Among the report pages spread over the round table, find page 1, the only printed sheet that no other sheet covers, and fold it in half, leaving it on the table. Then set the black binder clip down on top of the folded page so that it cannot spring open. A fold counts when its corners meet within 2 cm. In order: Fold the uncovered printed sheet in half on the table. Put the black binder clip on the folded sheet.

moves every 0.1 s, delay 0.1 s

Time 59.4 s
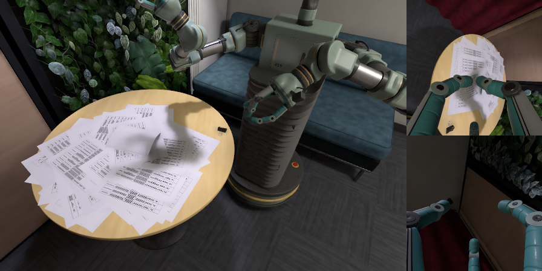C544 R449532458437422507425562522085t500449646i544525646m456525647e468621506 L529602378424561477443421476063t500512647i510494647m417452640e640588383

R526496470543525530500e490491538
R525506466543525531500e491490540
R523517464543525532500e492489541
R520528463543524533500e494488540
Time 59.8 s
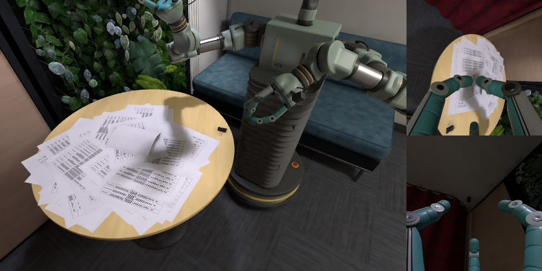C544 R458529447464409479425515564085t500449646i544525646m456525647e465618518 L529602378424561477443421476063t500512647i510494647m417452640e640588383

R516539464543523534500e495488543
R512549467542521535500e497488543
R508558472542519535500e499488542
R504566478541516535500e501490540
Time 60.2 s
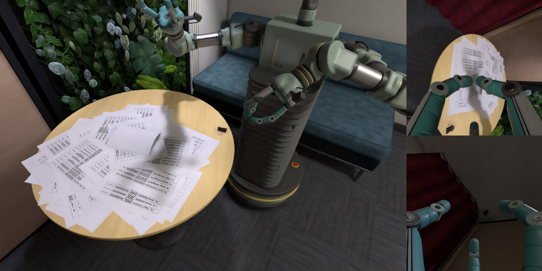C544 R465544432489423438456448573085t500449646i544525646m456525647e463613536 L529602378425561477443421476063t500512647i510494647m417452640e640588383

R501572486540514534500e503491539
R497577494539511533500e504490538
R495580502538508532500e505488536
R493581510537506530500e506489536
